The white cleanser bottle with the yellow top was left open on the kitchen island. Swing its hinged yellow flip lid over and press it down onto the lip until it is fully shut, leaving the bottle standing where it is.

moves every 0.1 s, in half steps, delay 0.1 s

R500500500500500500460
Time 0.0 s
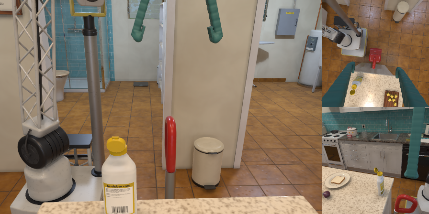C521 R512519436500600500600500506190e400457481

R496502491500500500460
R490506476500500500460
R480510458500500500460
R473516442500500500460
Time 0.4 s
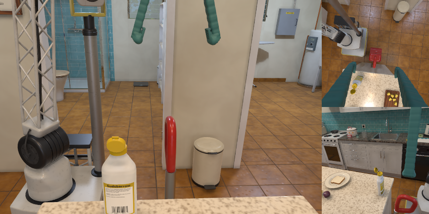C521 R511520433500600500600500506176e400457480

R466522425500500500460
R461526414498500501460
R460526411496500502460
R460528411496502502460
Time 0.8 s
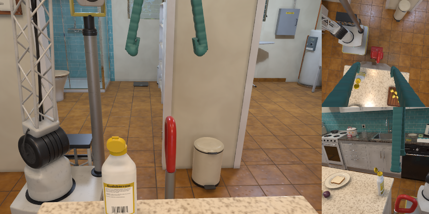C521 R504525416501600502600499506141e398457478

R459530409494502502460
R461532408494500502460
R460534411494500502460
R460538411494500502460
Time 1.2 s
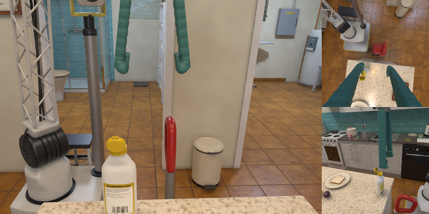C521 R496532397501600502600499506105e398457475

R461538412494500502460
R463540412494500502460
R463544413494500502460
R462548416494500502460
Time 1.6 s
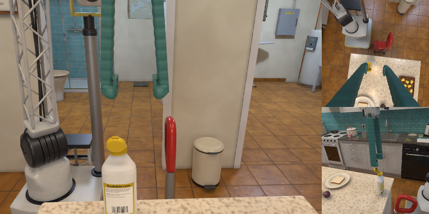C521 R487540378501600502600499505069e400458469

R465548423494500502460
R471546432494500502460
R477540447494500502460
R483532459496500502463
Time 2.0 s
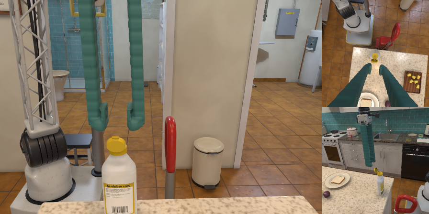C521 R481550363501600502600499505033e401459463

R488518477496500502500
hold
hold
hold
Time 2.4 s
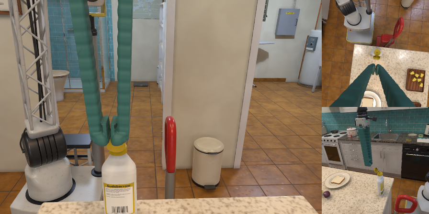C521 R479553358500600501600500505000e402459461

R500502500
R500510500
R501520502
R500530504
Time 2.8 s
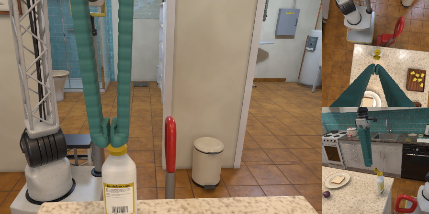C521 R479555359500600500600500505000e402459461

R500536504
R499538507
R500534511
R499524518
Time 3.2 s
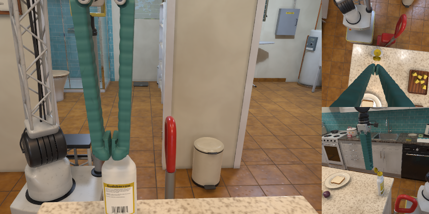C521 R479563360500600500600500505000e401459462

R499512522
R498496525
R499486529
R497482529
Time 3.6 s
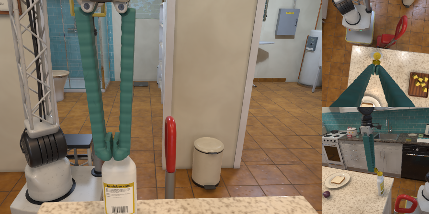C521 R478564365500600500600500505000e399458465

R498486525
R499492524
R500496526
R498498527
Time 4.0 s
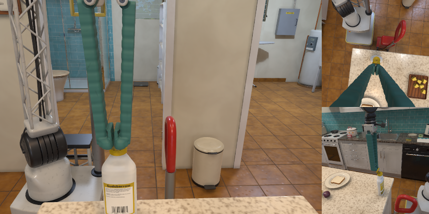C521 R478562370500600500600500505000e397458470

R498502525
R498508525
R499512522
R500512520
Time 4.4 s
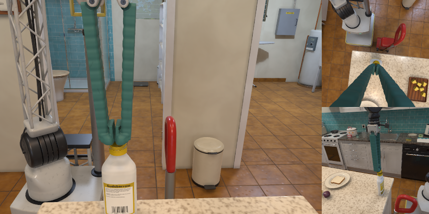C521 R478563376500600499600500505000e394457473

R500512515
R499512509
R499512503
R500512500
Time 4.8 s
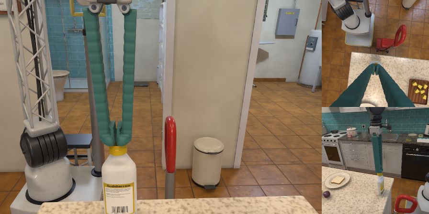C521 R478565378500600500600500505000e393457475

R500514500
R500516500
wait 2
R498498501500500500540
R496478502500500500540
R494452507500500500540
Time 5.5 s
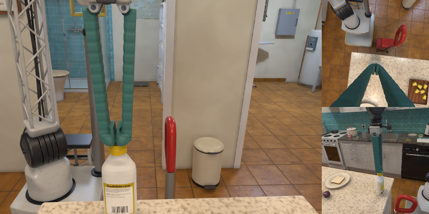C521 R478564378500600500600500505000e393457475

R489438511500500500540
R485436517500500500540
R480440524503500501540
R474446531503500501540
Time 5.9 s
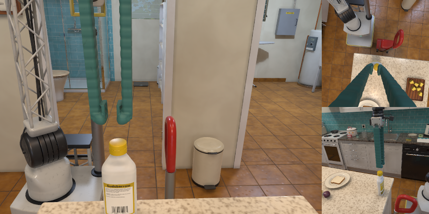C521 R475552381501600499600499505025e390457478

R469452535501500502540
R464456539500500500540
R463464542501500502540
R463470542503500501540
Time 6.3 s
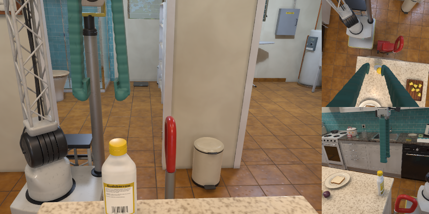C521 R468542389501600499600499505061e385456484

R470478537503500501540
R473484529501500502540
R481490521501500502540
R489496511503500501540
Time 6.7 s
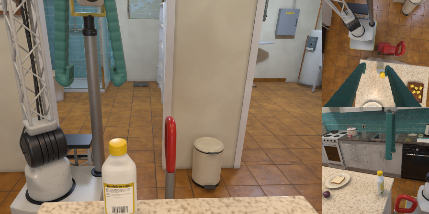C521 R462537396501600499600499505097e378456492

R497498503503500501540
R502500499501500502540
R500500500500500500540
R500500500500500500540
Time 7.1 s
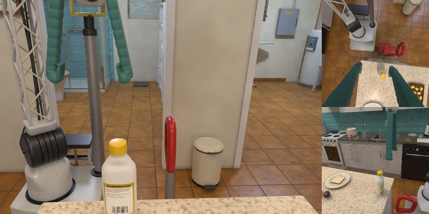C521 R461537397500600500600500505133e378456492

R500500500500500500540
R500500500500500500540
R498500501500500500535
hold
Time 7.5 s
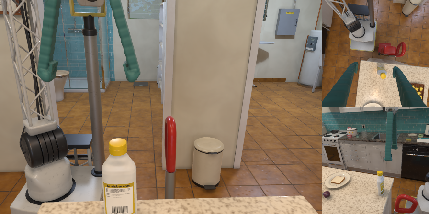C521 R461537397500600500600500505169e378456492

hold
hold
hold
hold
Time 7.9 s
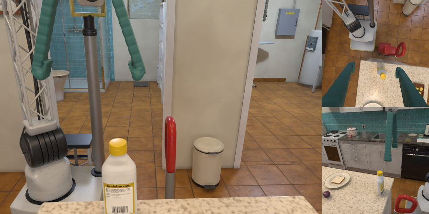C521 R461537397500600500600500505190e378456492

hold
hold
hold
hold
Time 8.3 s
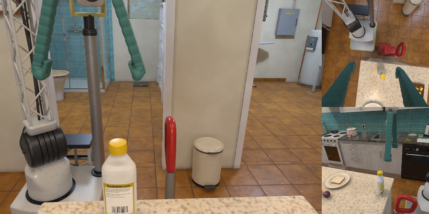C521 R461537397500600500600500505190e378456492

hold
hold
hold
hold
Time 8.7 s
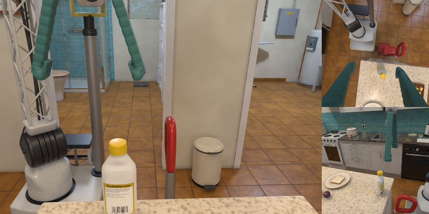C521 R461537397500600500600500505190e378456492

done
